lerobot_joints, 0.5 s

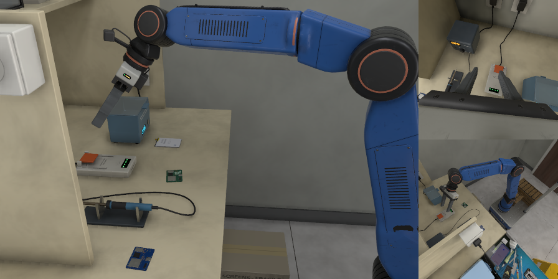R joints 18 12 80 20 58 149, 1049 -247 190, 57 12 -81, 12 -99 -5, 62. Camera 706 577 588, 7 -87 -48, -100 -8 1
{"j1.pos": 18.4, "j2.pos": 12.3, "j3.pos": 79.9, "j4.pos": 20.0, "j5.pos": 57.6, "j6.pos": 149.2, "grip.pos": 48}

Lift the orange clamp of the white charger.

{"j1.pos": 18.0, "j2.pos": 16.3, "j3.pos": 75.9, "j4.pos": 11.7, "j5.pos": 54.9, "j6.pos": 158.4, "grip.pos": 48}
